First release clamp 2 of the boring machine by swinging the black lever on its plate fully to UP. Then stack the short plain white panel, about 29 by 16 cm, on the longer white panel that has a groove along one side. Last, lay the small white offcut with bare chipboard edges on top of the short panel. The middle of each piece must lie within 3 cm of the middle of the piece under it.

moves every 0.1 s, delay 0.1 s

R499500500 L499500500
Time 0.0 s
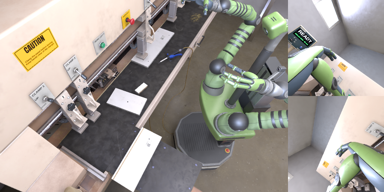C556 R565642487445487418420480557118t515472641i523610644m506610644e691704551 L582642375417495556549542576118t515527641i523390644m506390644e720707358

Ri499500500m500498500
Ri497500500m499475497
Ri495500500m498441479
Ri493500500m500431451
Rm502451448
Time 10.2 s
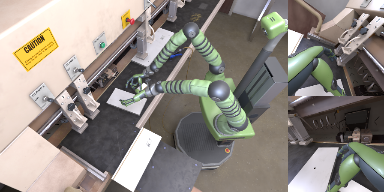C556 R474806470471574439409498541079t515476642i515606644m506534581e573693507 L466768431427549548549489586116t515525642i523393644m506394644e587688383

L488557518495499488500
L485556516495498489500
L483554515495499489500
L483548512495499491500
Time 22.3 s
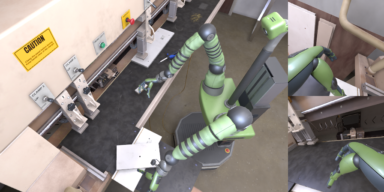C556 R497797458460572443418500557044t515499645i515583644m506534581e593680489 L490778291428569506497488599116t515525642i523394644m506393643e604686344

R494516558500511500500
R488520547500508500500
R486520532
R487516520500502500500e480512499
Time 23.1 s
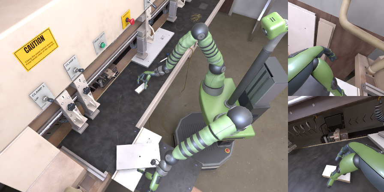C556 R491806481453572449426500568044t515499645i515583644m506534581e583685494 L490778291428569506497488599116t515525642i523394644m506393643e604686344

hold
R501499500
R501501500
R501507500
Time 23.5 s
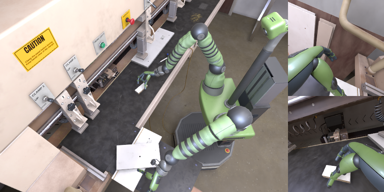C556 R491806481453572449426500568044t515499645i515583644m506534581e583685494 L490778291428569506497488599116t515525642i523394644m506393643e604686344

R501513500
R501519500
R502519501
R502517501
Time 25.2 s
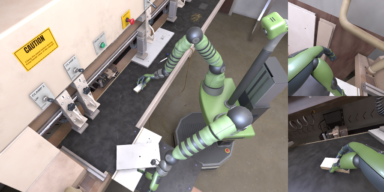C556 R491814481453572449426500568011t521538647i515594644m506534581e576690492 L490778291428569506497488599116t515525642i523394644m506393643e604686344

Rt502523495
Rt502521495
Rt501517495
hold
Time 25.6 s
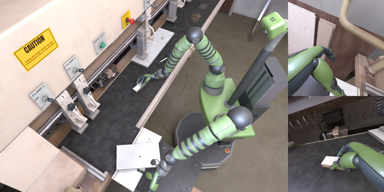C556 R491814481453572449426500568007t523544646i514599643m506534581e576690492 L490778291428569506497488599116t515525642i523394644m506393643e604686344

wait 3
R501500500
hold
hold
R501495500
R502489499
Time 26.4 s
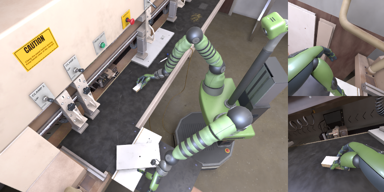C556 R491814481453572449427500568007t523544646i514599643m506534581e576690492 L490778291428569506497488599116t515525642i523394644m506393643e604686344

R503478498
R505469496
R505462489500500502500
R505460479500499503500
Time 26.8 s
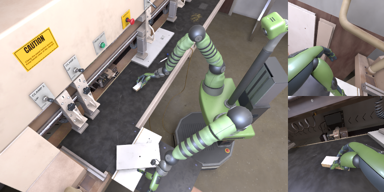C556 R492807479453572449426500568007t523545646i514599643m506534581e584685493 L490778291428569506497488599116t515525642i523394644m506393643e604686344

R502466464500499506500e524487478
R500475450500499508500e516495464
R499485439500498509500e507503451
R498491434500498510500
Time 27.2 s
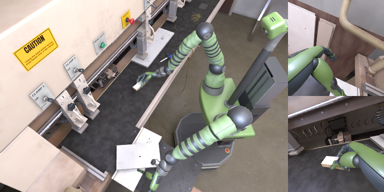C556 R492797467449569448426495567007t523545646i514599643m506534581e591682484 L490778291428569506497488599116t515525642i523394644m506393643e604686344

R500494432500498509500
R501496432500499509500
R502496431500499508500
R503496432500499507500e515516443
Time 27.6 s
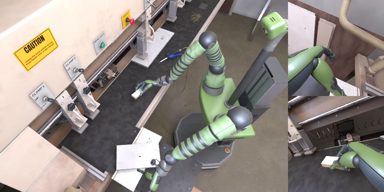C556 R491794444443563448426487566007t523545646i514599643m506534581e593686466 L490778291428569506497488599116t515525642i523394644m506393643e604686344

R503497431501499505500
R503497431501499504500
R503498431
R504499432501499502500
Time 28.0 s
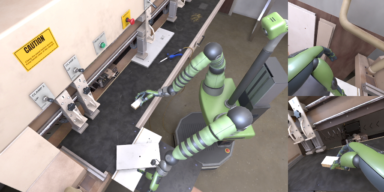C556 R492794420440560448426482565007t523545646i514599643m506534581e599691448 L490778291428569506497488599116t515525642i523394644m506393643e604686344

R504499432501499501500
R503499432501498500500
R502499432501497499500e519525461
R501500433501496498500
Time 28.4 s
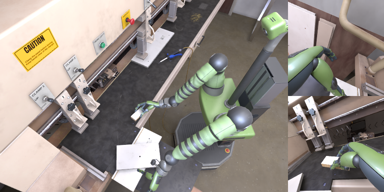C556 R492794397440561447425481563007t523545646i514599643m506534581e606699434 L490778291428569506497488599116t515525642i523394644m506393643e604686344

R500500433502495497500
R500500433502494496500
R499500433502492495500
R499500432502490494500
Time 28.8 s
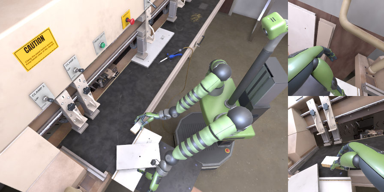C556 R492794374446564446421483558007t523545646i514599643m506534581e609707424 L490778291428569506497488599116t515525642i523394644m506393643e604686344

R498499433502488494500
R498498435502487494500
R498501440502486494500
R499504448502487495500
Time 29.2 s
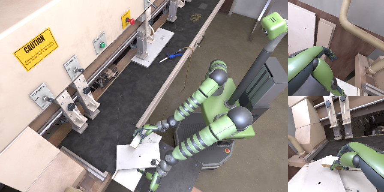C556 R492795350459569441412487547007t523545646i514599643m506534581e600712424 L490778291428569506497488599116t515525642i523394644m506393643e604686344

R499512463501490496500
R500519478500494498500e486521493
R500520491e495518490
R501515497e501513491
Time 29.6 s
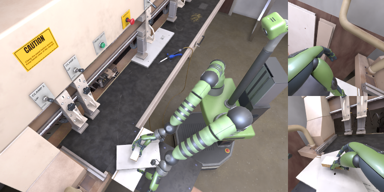C556 R492800338468572438407491537007t523545646i514599643m506534581e594719423 L490778291428569506497488599116t515525642i523394644m506393643e604685344

R501507500e500507495
Re500504498
hold
hold
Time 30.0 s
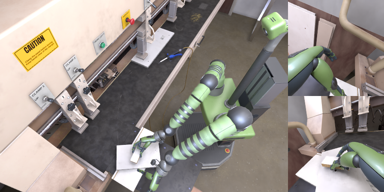C556 R492803337469572438407491537007t523545646i514599643m506534581e594721422 L490778291428569506497488599116t515525642i523394644m506393643e604686344

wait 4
R501498502
hold
hold
R502500502
R502503502
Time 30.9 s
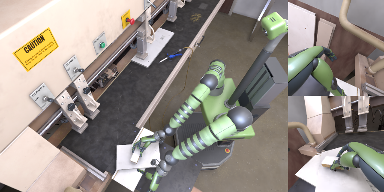C556 R492803337468572438407491537007t523545646i514599643m506534581e594720422 L490778291428569506497488599116t515525642i523394644m506393643e604686344

R502506502
R502508501
R502507502
R502504502
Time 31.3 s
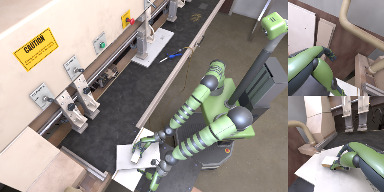C556 R493806337469572438407491537007t523545646i514599643m506534581e595722420 L490778291428569506497488599116t515525642i523394644m506393643e604686344

R501501502
hold
hold
hold
Rt497476501i500500501
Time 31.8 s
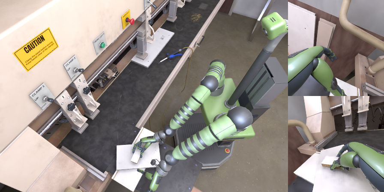C556 R493806337469572438407491537007t523545646i514599643m506534581e595722420 L490778291428569506497488599116t515525642i523394644m506393643e604686344

Rt497473501i500500501
Rt497474501i500501500
Rt497477499i500501499
hold
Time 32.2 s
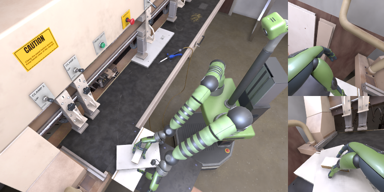C556 R493806337468572438407491537035t519516647i514599644m506534581e595722420 L490778291428569506497488599116t515525642i523394644m506393643e604686344

Rt499492500
Rt500499500
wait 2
R501494501t496481496i501493500
R500487502t496477499i501499501
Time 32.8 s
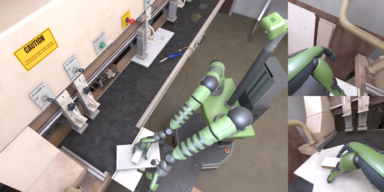C556 R493806337468572438407491537042t519509646i514599643m506534581e595722420 L490778291428569506497488599116t515525642i523394644m506393643e604686345

R500478502t497476498i501506500
R501471505t499483498i501509500
R506467509t500488497e503476515
R512464516t500494498i500502500e511470516
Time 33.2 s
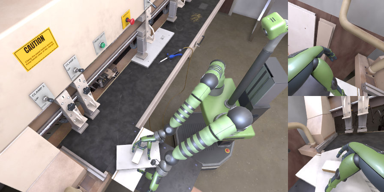C556 R492799338468572438407491537071t515482644i515603644m506534581e594717424 L490778291428569506497488599116t515525642i523394644m506393643e604686345

R523466525e524464516
R530469533e533461517
R536473537e539460518
R537474539e539462519
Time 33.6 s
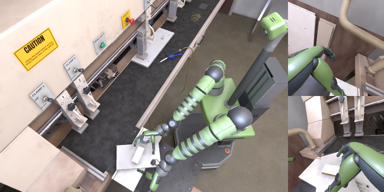C556 R500788346468571437407491536076t515478643i515604644m506534581e605704430 L490778291428569506497488599116t515525642i523394644m506393643e604686344

R536477538e535465522
R533479536e530469523
R526484528e521477520
R518489519e514485515
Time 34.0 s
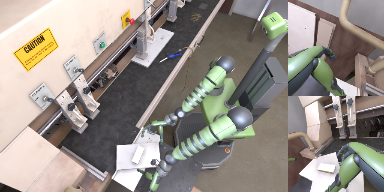C556 R511781358468571437407491537076t515478643i515604644m506534581e616693437 L490778291428569506497488599116t515525642i523394644m506393643e604686344

R509494511e506493508
Re502497503
hold
hold
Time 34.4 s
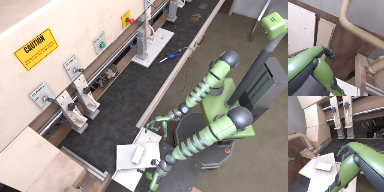C556 R514779362468571438407491537076t515478643i515604644m506534581e618691439 L490778291428569506497488599116t515525642i523394644m506393643e604686344

L501499501
hold
hold
hold
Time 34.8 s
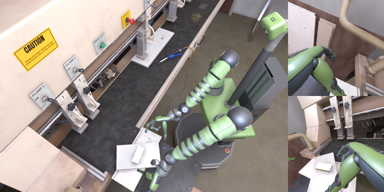C556 R514779362468572438407491537076t515478643i515604644m506534581e618691439 L490778291428569506497488599116t515525642i523394644m506393643e604686344

hold
hold
hold
hold
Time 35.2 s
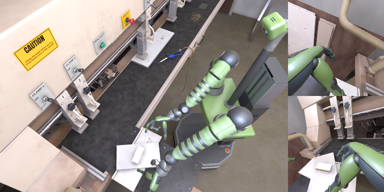C556 R514779362468572438407491537076t515478643i515604644m506534581e618691439 L490778291428569506497488599116t515525642i523394644m506393643e604686344

done
